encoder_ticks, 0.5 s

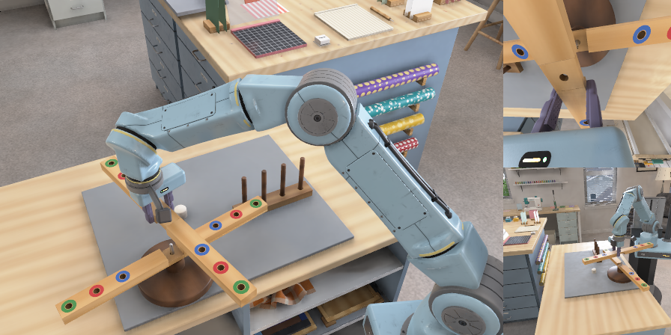R joints 37 41 22 76 -38 77 18, 606 -244 178, 1 0 -100, 80 60 0, 36. Torso joints 497. Base. Camera 458 428 882, -6 -75 -66, -100 9 -1
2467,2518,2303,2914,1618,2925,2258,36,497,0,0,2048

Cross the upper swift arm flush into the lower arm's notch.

2452,2538,2288,2938,1638,2873,2338,0,497,0,0,2048
